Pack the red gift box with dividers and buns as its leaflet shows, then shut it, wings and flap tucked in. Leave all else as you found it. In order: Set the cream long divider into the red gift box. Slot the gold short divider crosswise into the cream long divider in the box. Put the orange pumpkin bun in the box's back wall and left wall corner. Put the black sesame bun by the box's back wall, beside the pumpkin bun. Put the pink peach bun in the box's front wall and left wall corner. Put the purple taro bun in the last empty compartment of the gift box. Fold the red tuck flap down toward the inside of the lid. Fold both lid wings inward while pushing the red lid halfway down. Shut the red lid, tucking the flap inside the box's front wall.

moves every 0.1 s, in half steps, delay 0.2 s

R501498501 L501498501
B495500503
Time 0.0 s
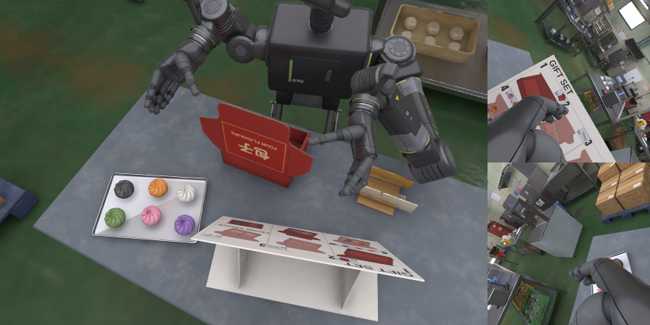C559 R461625366502517402407536504096t515488623i521606624m504606625r487607622l472604602e449603480 L542637329414508450450471581096t515512623i521394624m504394625r487393622l472396602e620683356

B484500510
B469501519
B455501527
B446500533
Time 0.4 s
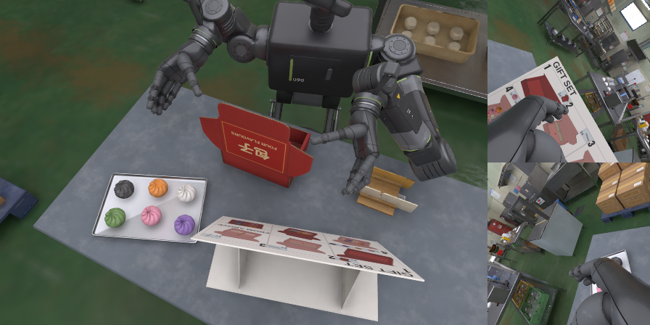C559 R464626367504518402407536502096t515488623i521606624m504606625r487607622l472604602e450603481 L545638332415509448448470580096t515512623i521394624m504394625r487393622l472396602e622683360

B442500535
R500500500 B446500533
B453500529
B465500523
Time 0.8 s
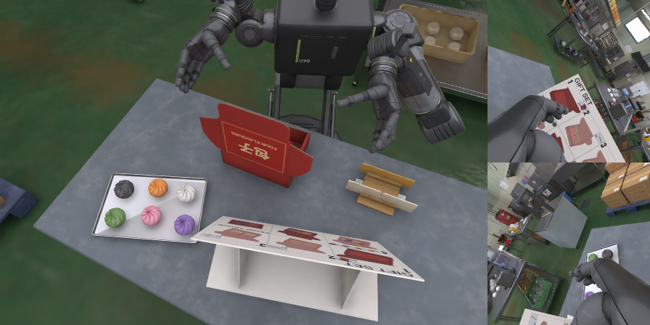C559 R479624384514517402407536493096t515488623i521606624m504606625r487607622l472604602e453604493 L563637357420508440441471575096t515512623i521394624m504394625r487393622l472396602e635683387

B479500513
hold
hold
hold
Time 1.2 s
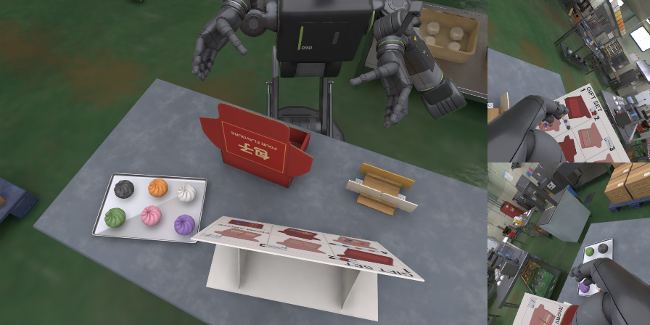C559 R486624393519517403407536488096t515488623i521606624m504606625r487607622l472604602e454603500 L572637370424508436436471571096t515512623i521394624m504394625r487393622l472396602e644683409

hold
hold
hold
hold
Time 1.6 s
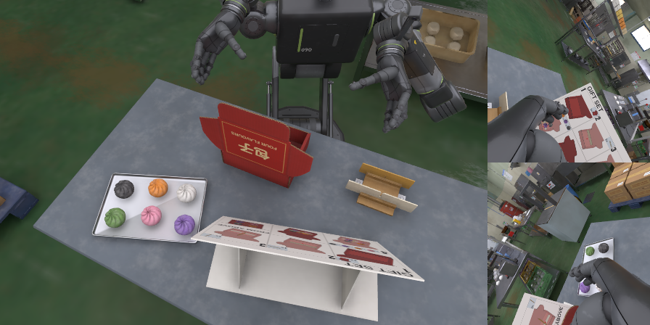C559 R486625391519517403407536488096t515488623i521606624m504606625r487607622l472604602e454603501 L572638368424508436436471571096t515512623i521394624m504394625r487393622l472396602e643683408

hold
hold
hold
hold
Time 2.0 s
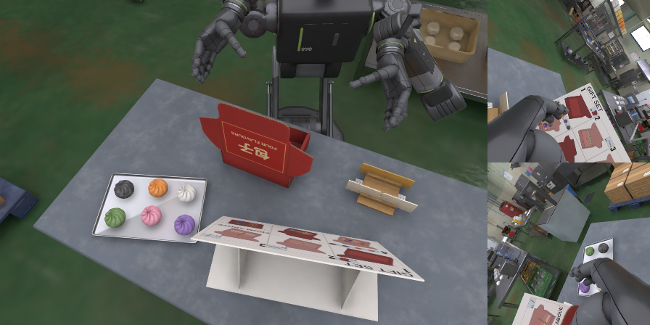C559 R486625391519517403407536488096t515488623i521606624m504606625r487607622l472604602e454603501 L572637368424508436436471571096t515512623i521394624m504394625r487393622l472396602e643683408

hold
Li501500500r500507501l500501500
Li502500500m501500500r500533498l502518507
Lm502500500r502561474l505549500
Lr502554453l507562474
Li501500500r504529453l505542454
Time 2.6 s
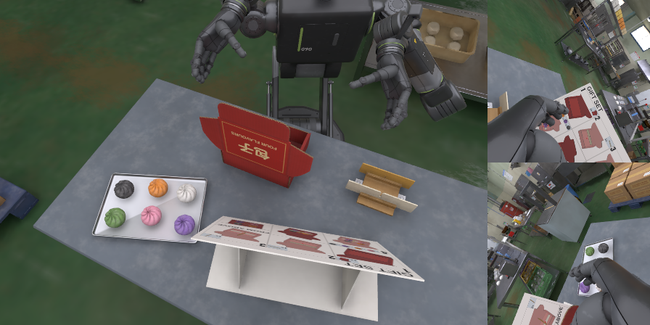C559 R486625391519517403407536488096t515488623i521606624m504606625r487607622l472604602e454603501 L572637368424508436436471571096t515512623i522395624m504394625r487406623l472401605e643683408

Ll503513462
Lr500501491l501500483
Lr500500495l501500494
R498508507503502497500e488510495 L503502500500502497500t500495501i500508501m500505500r500499496l500500496
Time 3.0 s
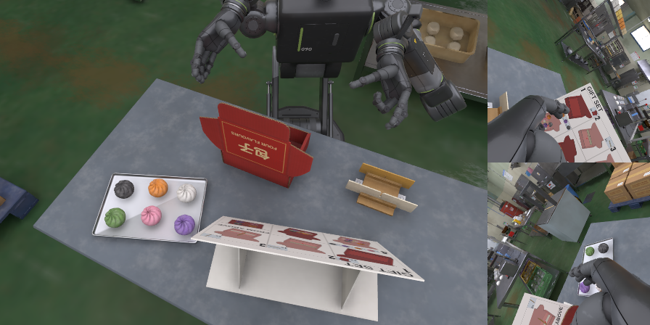C559 R486625391519517403407536488096t515488623i521606624m504606625r487607622l472604602e454603501 L572637368424508436436471571096t515512623i524395624m506394625r490461572l478461566e643683408

R489530515509504492500e468528488 L504508496501506489500t500490501i500514501m500511500
R476556524515508484500e458540492 L508514490501510480500t500489501i500514500m500512500
R467578532522510477500 L511520488502514472500t500487500i500511500m500512500
R465592539527512473500 L512524486500518467500t500488500i500512500m500512500
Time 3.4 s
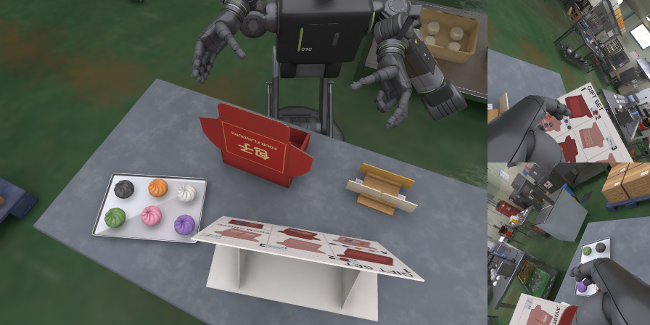C559 R485627392518519404408538490096t515488623i521606624m504606625r487607622l472604602e452606500 L572638368423511437437472572090t515507624i524403626m506399625r490460566l479461560e644684409

R468598545527512470500 L514526485500518465500t500488500i500513500m500512500
R473598548529514466500 L512528484500518465500t500487500i500512500m500512500
R482600551530514462500 L512528484500518465500t500489500i500511500m500512500
R489596553529516458500 L511528482500520465500t500490500i500505500m500512500e532486514
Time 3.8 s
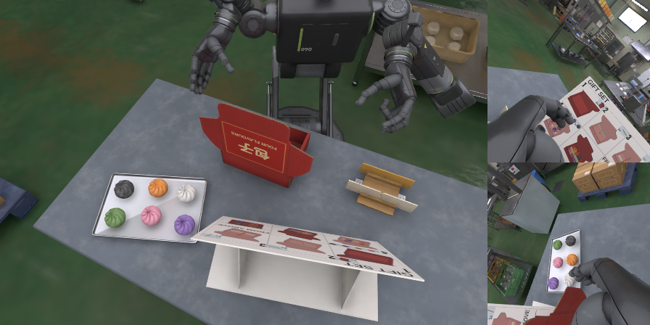C559 R478645400516532407416554504096t515488623i521606624m504606625r487607622l472604602e443616501 L574644365421528446441485579059t515492624i524420625m506415625r490460566l478461560e651683411

R496588549527518455500 L512526484500518465500t500492500i500504500m501505500
R503574545525520450500 L511526485500518465500t500497500m501504500
R509566543525522448500 L511526485500518465500t500497500m500502500
R516556539521522446500e477572510 L509528484502518466500t500495499i500504499m500505499r500500499
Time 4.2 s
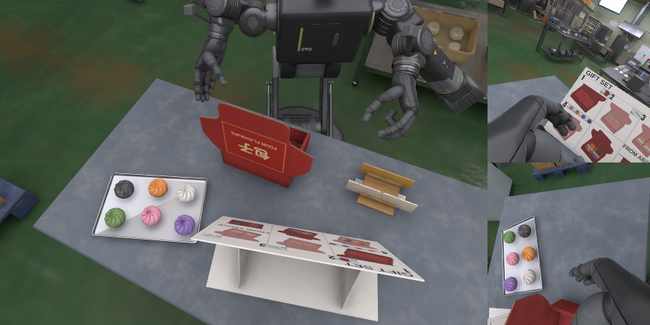C559 R475665410517544412436573524096t515488623i521606624m504606625r487607622l472604602e434630502 L575651362424547456449499586034t515479624i524429625m506429625r490460566l478461560e657681414

R526546535520522444500 L509528484502518466500t500499500i500501500m500501500r500500499
R535534533517522444500 L509528484500518465500i500499500m500499500r500500501
R540522529517524444500 L511528485500518465500t500501500r500500501
R541510525514524444500 L509528484500518465500
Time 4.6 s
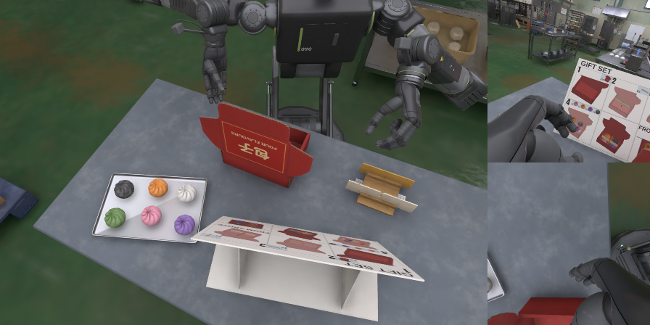C559 R478677417523549416472586543096t515488623i521606624m504606625r487607622l472604602e429644504 L577657359432565465461509592027t515474624i524433625m506432625r490460566l478461559e660678415

R544502519513524443500 L509528484500518465500
R543492515512526444500 L508528485500518465500
R543482509512528444500 L508528485500518465500
R539470505510528445500 L507528483500518465500
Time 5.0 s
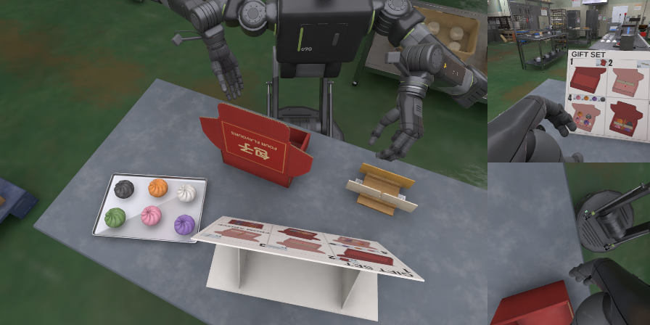C559 R487681422528548417514584553096t515488623i521606624m504606625r487607622l472604602e430645511 L579664355447580473477516596030t515475624i524431625m506431625r490460566l478461559e660676415

R537464502507530445500 L507530483500518465500
R533458498507532445500 L508530485500518465500
R530452495506532446500 L508530485500518465500e496482496
R523448493507532448500 L506528486502518466500
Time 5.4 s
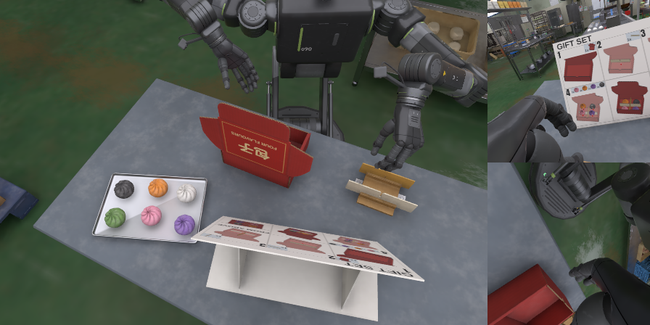C559 R494676423528543414554567551096t515488623i521606624m504606625r487607622l472604602e432646516 L581670352465591479493519598030t515475624i524431625m506431625r490460566l478461559e659673413

R518444490506534446500 L506530486502518466500
R511440488506534446500 L506530486500518465500
R506436486504534448500 L508532485500518465500
R499434487504536448500 L505530485500518465500
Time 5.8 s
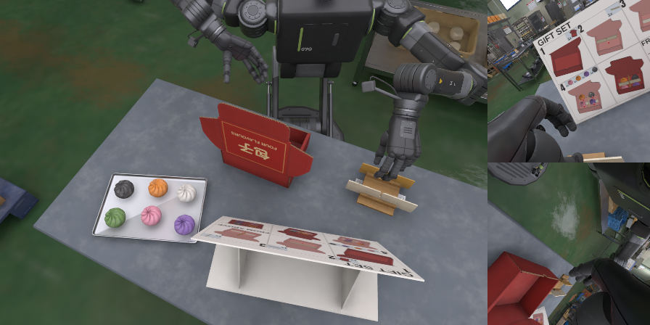C559 R499666421522538410584539537096t515488623i521606624m504606625r487607622l472604602e434646521 L583677349485598484510518598030t515475624i524431625m506431625r490460566l478461559e657670412

R494434487504536448500 L505532485500518465500
R488434489504536448500 L506532486500518465500
R484434488503534449500 L506532486499518466500
R478434490503536449500 L506532486499518466500
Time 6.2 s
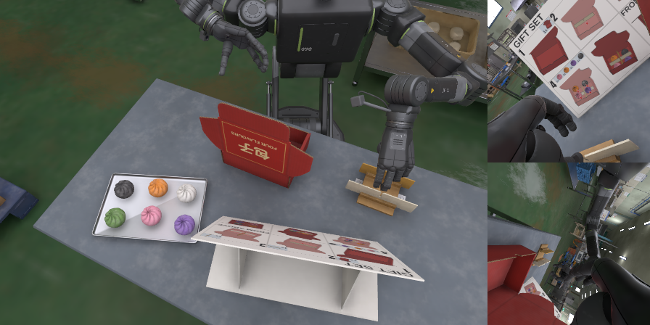C559 R498654418513535407599504515096t515488623i521606624m504606625r487607622l472604602e437645527 L585684346508598485527513596030t515475624i524431625m506431625r490460566l478461559e653668410

R472438493503536449500 L508530488500518467500
R466440495503536446500 L506526489502516472500
R462442497501536448500 L506520492500512479500
R459446499503536449500 L504512496499506487500
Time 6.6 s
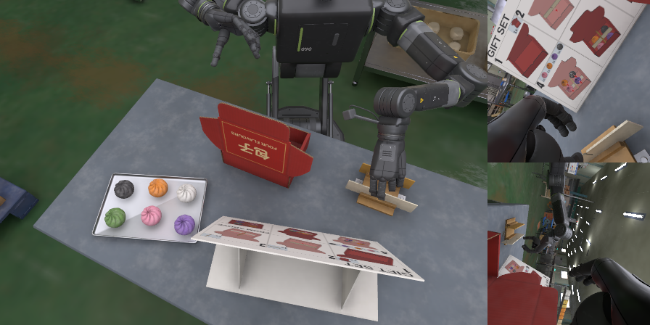C559 R493641416502535407595469490096t515488623i521606624m504606625r487607622l472604602e441643533 L586690343529594482540505591030t515475624i524431625m506430625r490460566l478461559e650668409

R453452505503536449500
R450458510501536448500
R445464514501536448500
R448472514503532452500
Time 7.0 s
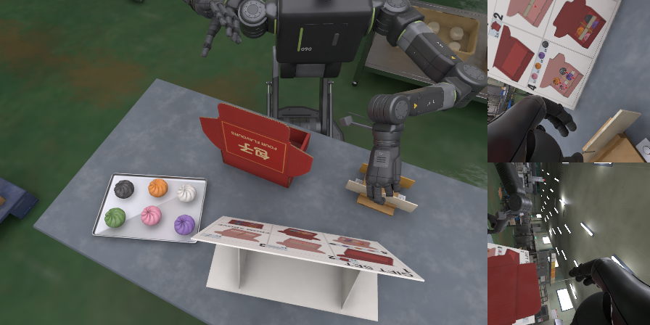C559 R484631416492539408572439468096t515488623i521606624m504606625r487607622l472604602e448639540 L587693341538591481546500589030t515475624i524431625m506430625r490460566l478461559e648667408

R458480513502526463500
R470488511502520472500
R472492511503516476500
R472494511503516476500e523492514
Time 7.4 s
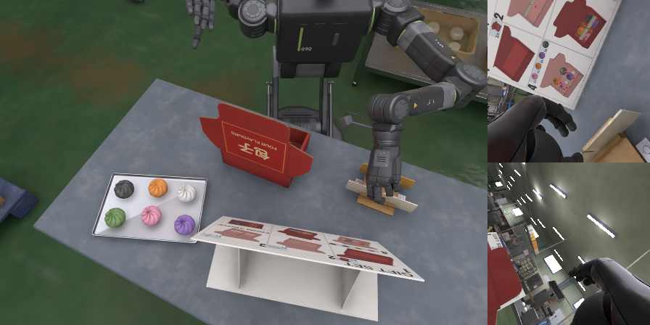C559 R473626418486543411540420455096t515488623i521606624m504606625r487607622l472604602e458635548 L587693342538591481546500589030t515475624i524431625m506431625r490460566l478461559e648667408

R475498511503516479500e512506511
R478502512504514480500e502516509
R479504513505512482500e500518508
R479504513505512482500e500516508
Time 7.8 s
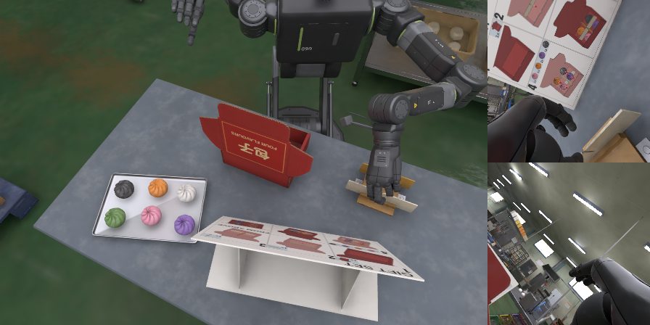C559 R467625420484547413521416450096t515488623i521606624m504606625r487607622l472604602e462634551 L587693342537591481546500589030t515475624i524431625m506430625r490460566l478461559e648667408

R479504513505512482500e501514507
R472514517507514475500e501524510
R457530527513522464500e502536514
R453556534522524456500e499546517
